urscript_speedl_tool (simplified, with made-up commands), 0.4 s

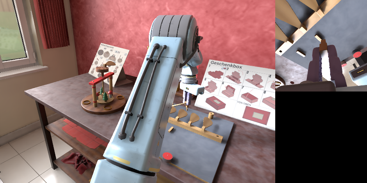R 225 342 672, 3 100 -8, 43 -9 -90, 11. Base. Camera 500, 1 41 91, 100 -3 0

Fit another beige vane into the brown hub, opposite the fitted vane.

speedl(in_tool([0.000, 0.000, 0.000, 0.00, 0.00, 0.00]), a=5)
rq_move(255)
set_base([-0.006, 0.275, -0.003])
